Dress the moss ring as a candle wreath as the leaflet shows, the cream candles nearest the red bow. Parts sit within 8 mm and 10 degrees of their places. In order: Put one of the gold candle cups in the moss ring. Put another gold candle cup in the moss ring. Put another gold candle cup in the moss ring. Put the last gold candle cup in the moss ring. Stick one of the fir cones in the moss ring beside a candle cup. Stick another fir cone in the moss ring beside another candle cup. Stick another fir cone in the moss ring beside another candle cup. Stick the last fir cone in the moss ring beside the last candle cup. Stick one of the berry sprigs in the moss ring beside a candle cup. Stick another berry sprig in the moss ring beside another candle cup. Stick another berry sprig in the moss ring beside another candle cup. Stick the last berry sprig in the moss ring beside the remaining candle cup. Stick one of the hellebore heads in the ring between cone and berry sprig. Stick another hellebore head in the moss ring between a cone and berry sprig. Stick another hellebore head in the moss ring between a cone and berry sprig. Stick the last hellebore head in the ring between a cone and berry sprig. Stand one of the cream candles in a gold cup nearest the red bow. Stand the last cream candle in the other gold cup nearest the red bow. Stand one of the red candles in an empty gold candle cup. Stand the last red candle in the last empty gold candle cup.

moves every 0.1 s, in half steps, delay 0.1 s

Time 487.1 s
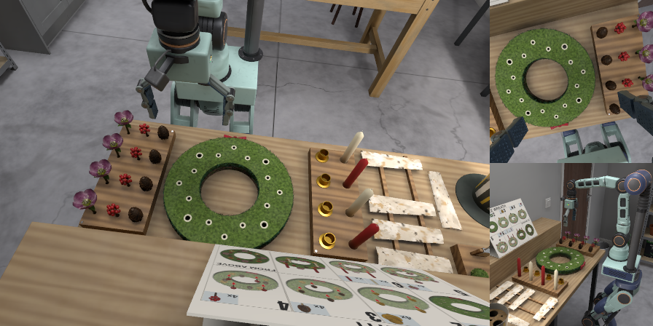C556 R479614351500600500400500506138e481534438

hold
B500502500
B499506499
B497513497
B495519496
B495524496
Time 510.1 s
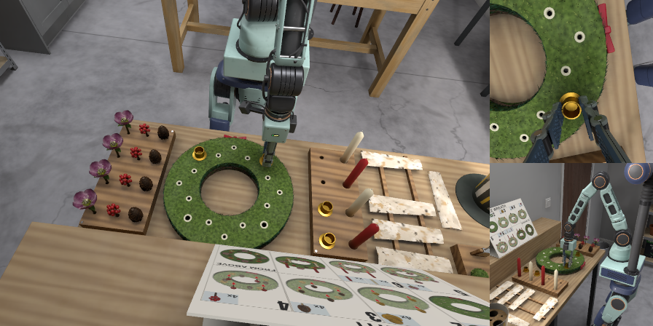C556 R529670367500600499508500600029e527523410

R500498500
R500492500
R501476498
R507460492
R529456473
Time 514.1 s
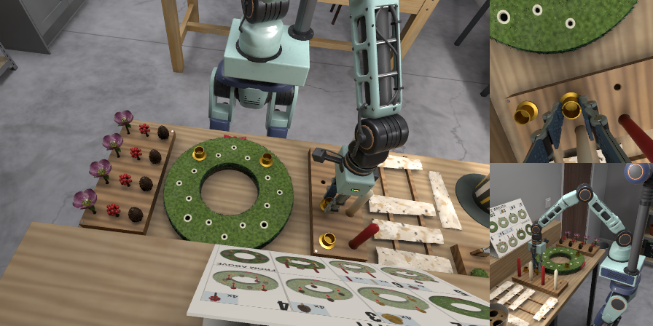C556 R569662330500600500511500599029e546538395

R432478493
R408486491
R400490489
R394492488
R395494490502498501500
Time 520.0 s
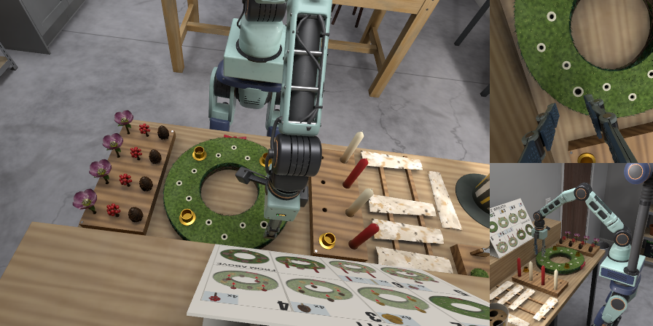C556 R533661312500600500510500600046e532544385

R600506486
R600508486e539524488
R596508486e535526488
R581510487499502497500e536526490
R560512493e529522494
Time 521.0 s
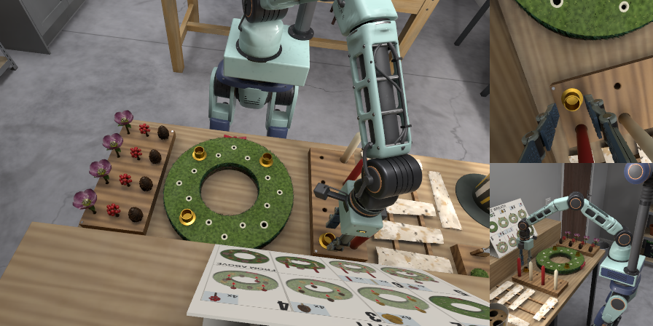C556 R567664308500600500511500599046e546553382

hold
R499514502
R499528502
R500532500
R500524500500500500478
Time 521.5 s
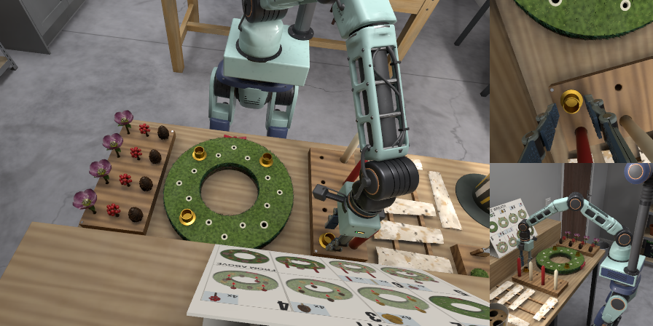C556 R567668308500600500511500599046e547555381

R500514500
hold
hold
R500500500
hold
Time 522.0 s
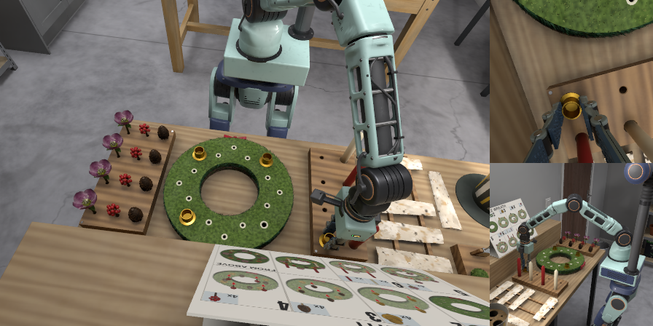C556 R567671308500600500511500599029e547556380

R500500500500500500493
R500500500500500500504
hold
hold
R500480500
R500458500
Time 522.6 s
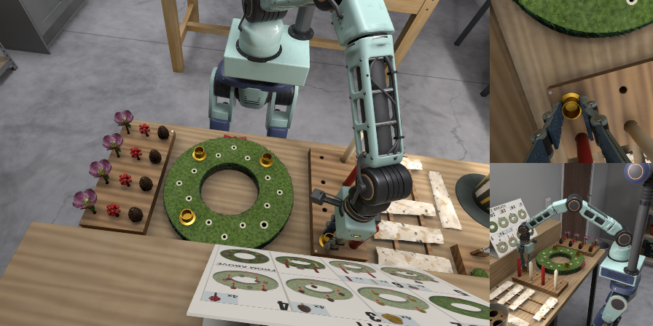C556 R567671308500600500511500599029e547555381

R500444500
R493444500
R468452507500498500500
R439462513
R418474518500498500500
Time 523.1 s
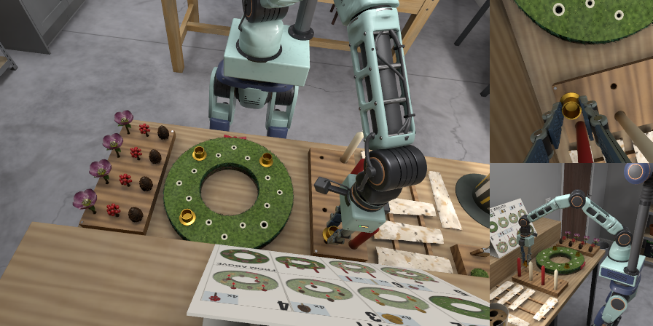C556 R562657309500600499510501599029e543546386

R407486521
R406494522502498501500
R407498521
R409502522502498501500
R418506518500496500500
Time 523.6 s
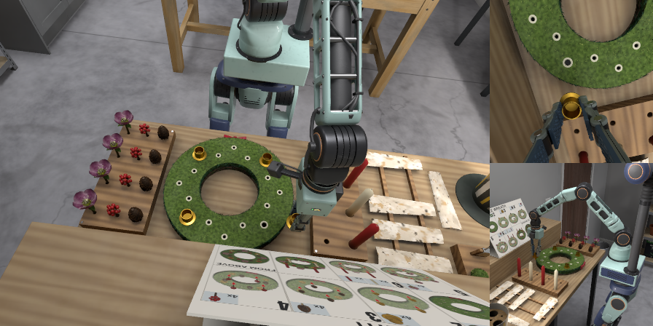C556 R537655315500600500509500600029e531539390

R441510514
R463512509
R484510504
hold
hold
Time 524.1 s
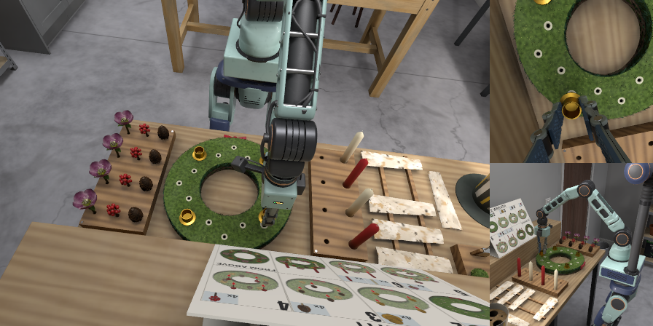C556 R525657317501600500507500600029e527538390

hold
R501516498
R501532498
R501532498
R500522500
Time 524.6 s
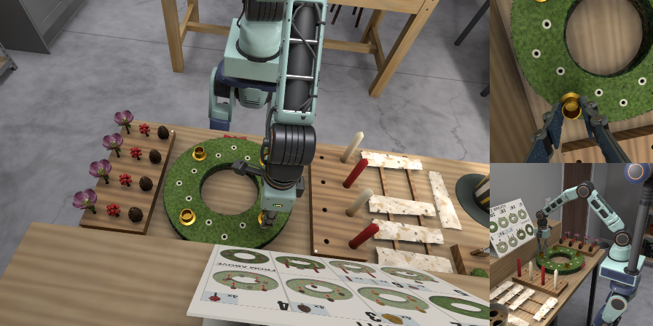C556 R526661317500600500507500600029e527540388

R499520502
R499524502
R500528500
R500528500
R500516500
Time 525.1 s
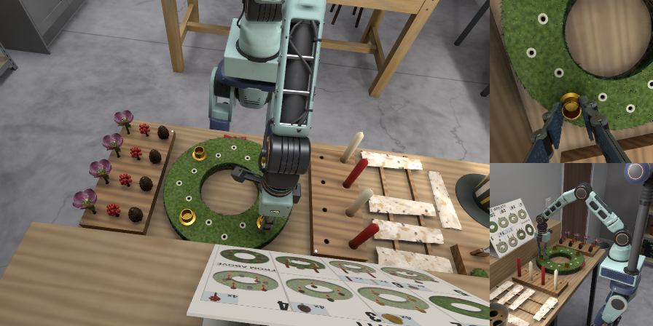C556 R526668317500600500507500600029e527544385

R500504500
hold
hold
R500502500500500500517
R500500500
R500498500
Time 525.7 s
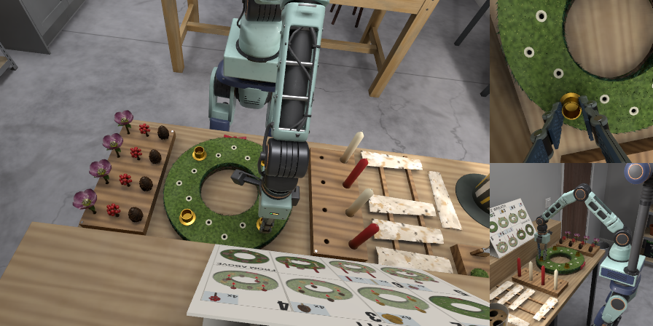C556 R526669317500600500507500600033e527544385

R500492500
R496476502
R490460510501500503500
R467454529
R446460550500500504500
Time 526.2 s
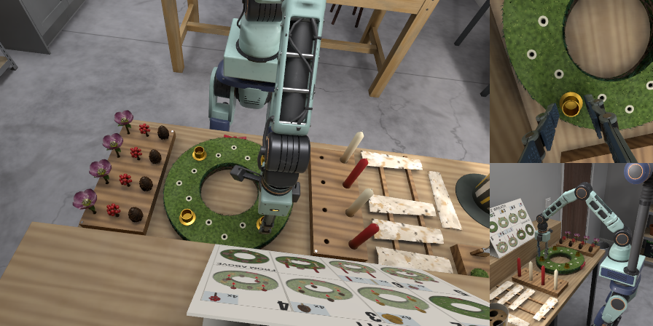C556 R524663319499600500507500600046e526539389

R432470562501502505500e473458547
R426476568501502505500
R426482568501502505500
R426486568502500508500
R425488570502500508500
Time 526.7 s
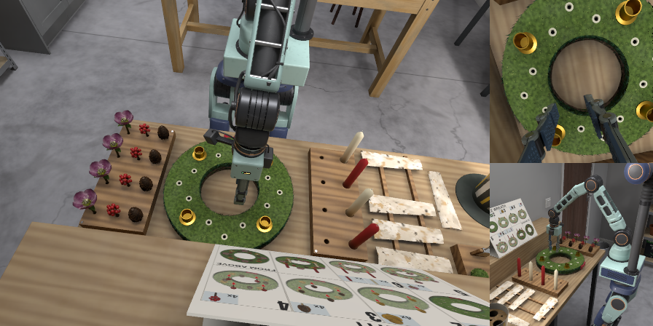C556 R504656337494600500509501600046e520528403

R426490568501502505500
R422492571501502505500
R426494568503500506500
R425496570503500506500
R426496568501502505500
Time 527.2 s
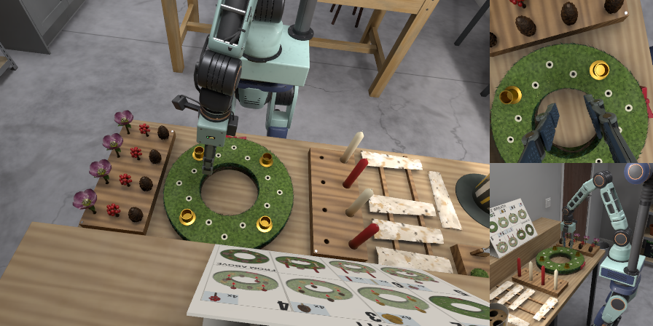C556 R484654356489599500509501600046e515522413

R422498571500502507500
R425500570502502508500
R425502570502502508500
R426504568
R429508568501502505500
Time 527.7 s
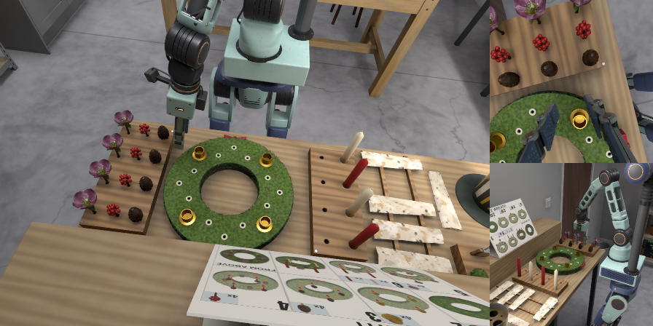C556 R464654375483599501511501599046e510519420

R434512563501502505500
R451514545501500505500
R471516527
R487510511501500503500
R496504502
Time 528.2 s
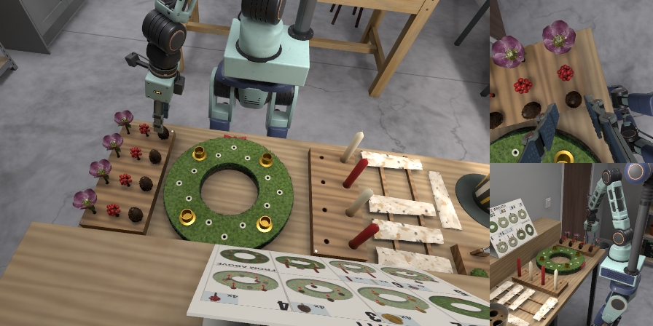C556 R450658387480598502511501599046e505520421

hold
hold
R500528500
R500556500
R500562500
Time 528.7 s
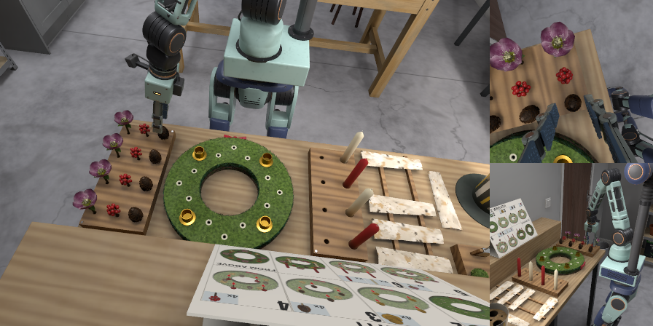C556 R450662388480598502511501599046e503523416

R500552500500500500481
R500530500
hold
hold
R500500500
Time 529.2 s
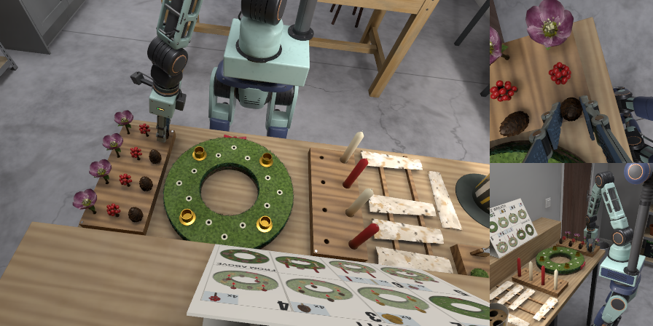C556 R450671387480598502511500599031e500526410

hold
R500500500500500500494
hold
hold
R500478500
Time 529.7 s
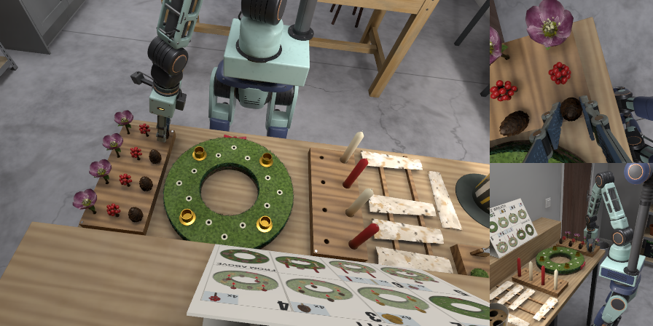C556 R450671387480598502511500599031e500526410

R500454500
R503434499
R509430496502500501500
R534436485
R565446475502498501500
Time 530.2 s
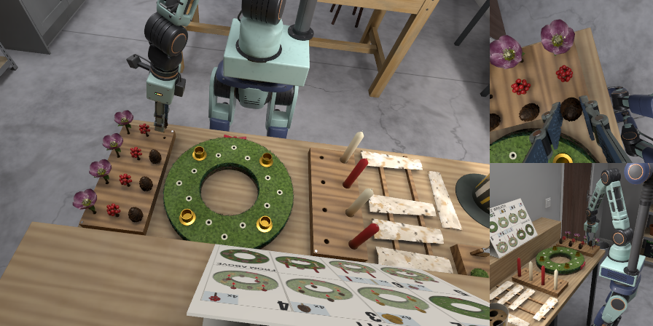C556 R453655386479598502511501599031e509519422

R585468468
R594488464500498500500
R597504464501498498500
R598510466499498497500
R593518466499498497500e516502484
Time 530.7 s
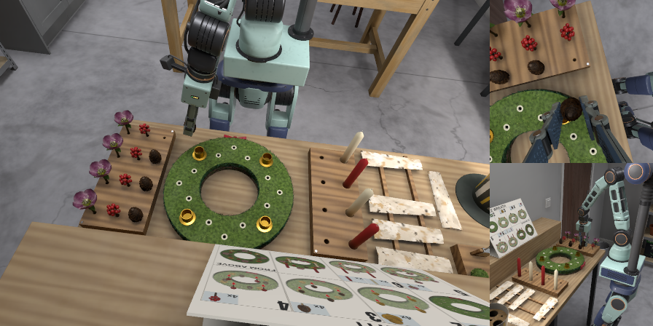C556 R478652377479598502509500600031e518517426

R585524468499498497500
R562524476499498497500
R543522485
R517512494
hold
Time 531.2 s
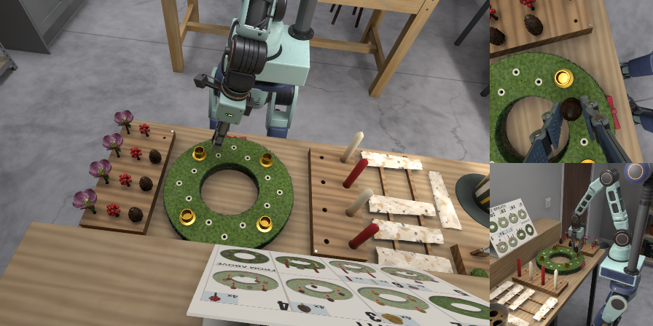C556 R493657371479598501508500600031e522518420

R500500500
hold
R500502500
R498516499
R497530501
R498530499
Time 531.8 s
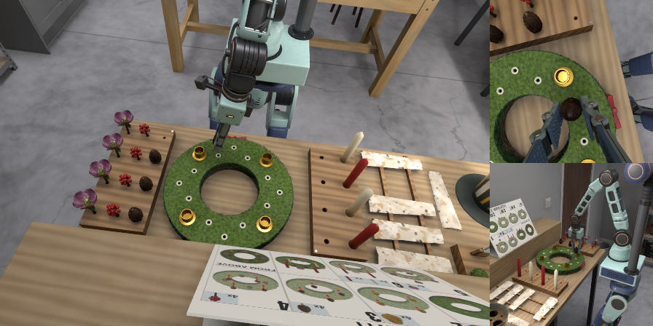C556 R493659371480598501508501600031e522520417

R500524500
R499522502
R500524500
R500528500
R502528501
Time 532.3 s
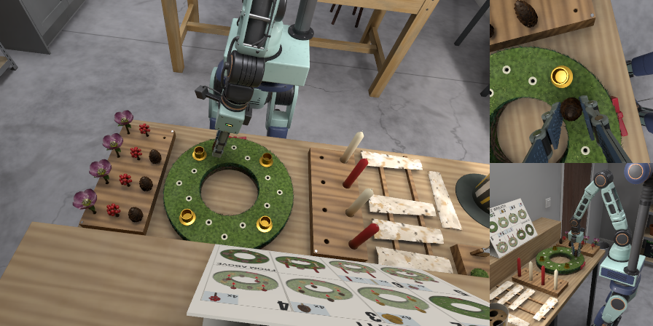C556 R493667371479598501508500600031e523523410

R500516500
R500504500
hold
hold
R500500500500500500515
hold
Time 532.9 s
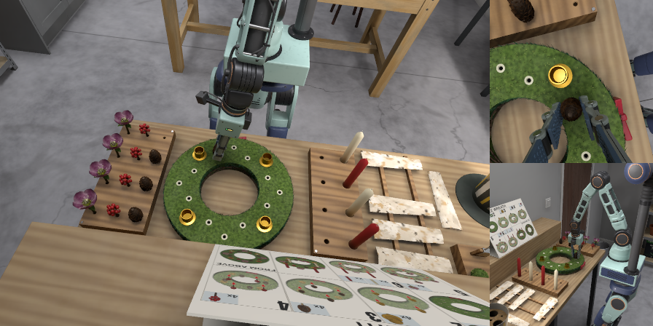C556 R493669371479598501508501600031e523524409

R500498500
R499492502
R499474502
R498456499
R495444497
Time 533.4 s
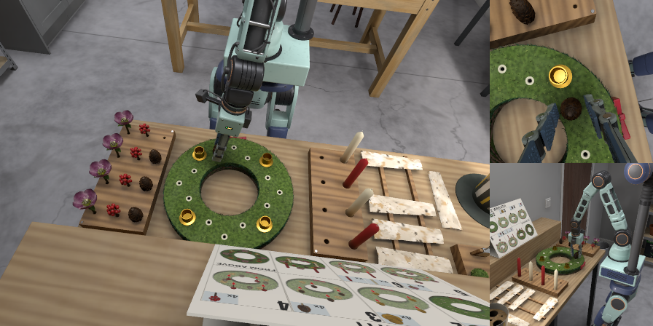C556 R493665371479598501508501600046e522521414

R486440496
R456450493
R425464489502502501500
R406482487
R402494485502502501500
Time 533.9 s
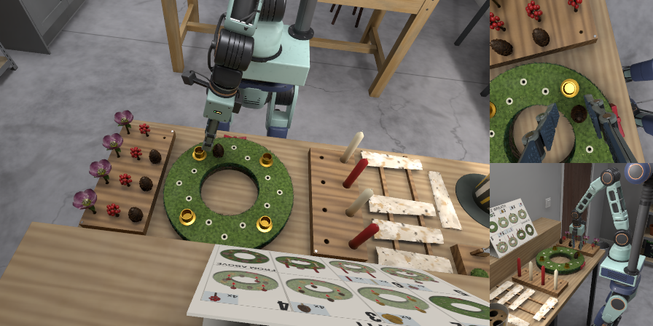C556 R481652370479598501509501600046e517518421

R404504486500502500500
R402510485499502502500
R406514487499502502500
R415518488499502502500
R439520490499502502500
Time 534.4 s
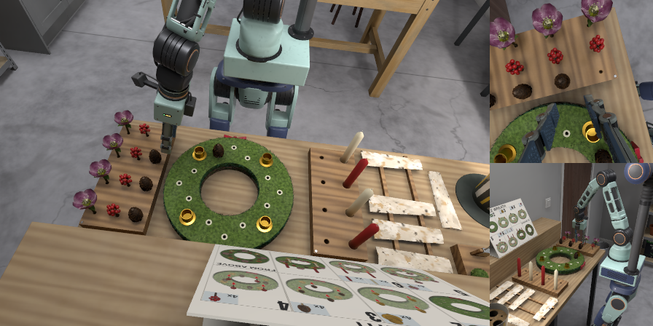C556 R455654366480598502511500599046e506524411

R464518495
R483510497
hold
hold
hold
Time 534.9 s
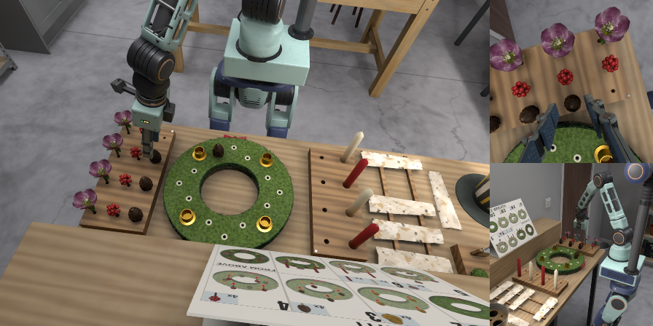C556 R448658365479598502511500599046e503526408

hold
R500528500
R501554498
R499562497
R500552500500500500481
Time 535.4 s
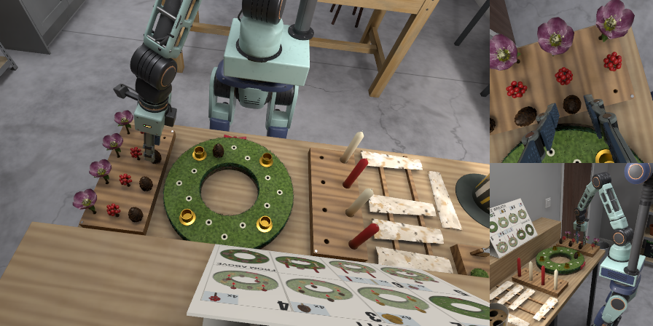C556 R448665365479598502511500599046e501530402

R499532502
R500512500
hold
hold
hold
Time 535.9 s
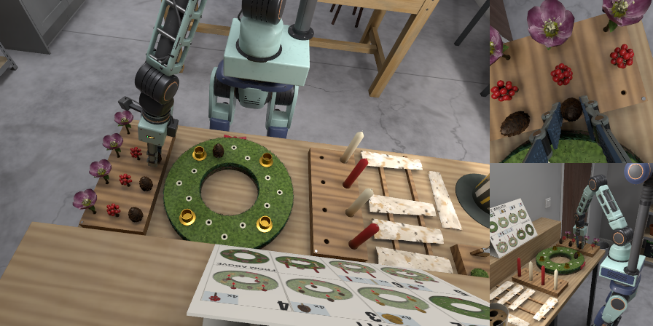C556 R448671365479598502511500599031e500533400

R500500500500500500494
hold
hold
R500478500
R500454500
R503446499
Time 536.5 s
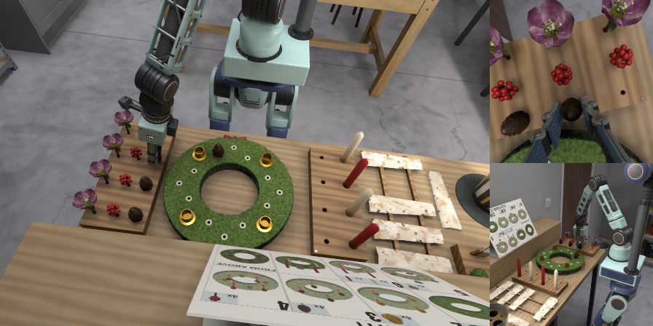C556 R448668365479598502511500599031e501530403

R508452498
R536464493
R568474491
R592482488e544480523
R603486485500498500500
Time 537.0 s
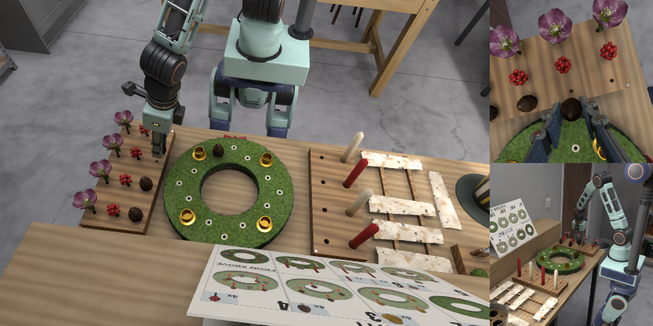C556 R458657363479598502511501599031e510524410

R606488485
R608488484501498498500
R605492486
R605494486
R605496486
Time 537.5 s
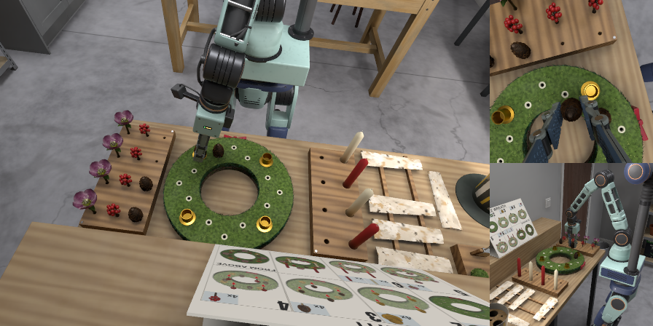C556 R487654359479598502510500600031e523521414

R606496485501498498500
R608496484
R607500486500498500500
R603504485498498499500
R595510488
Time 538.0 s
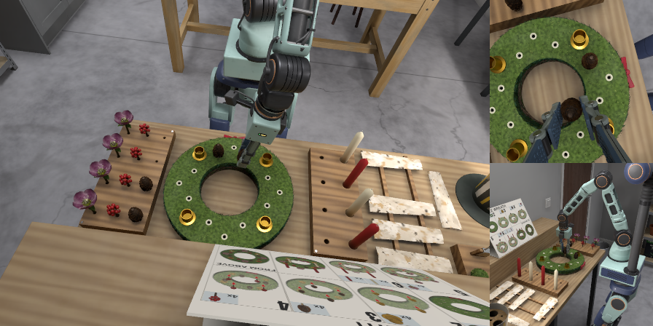C556 R516654355478598501508500600031e533522414

R573514489
R545518494
R518512497
hold
R500500500
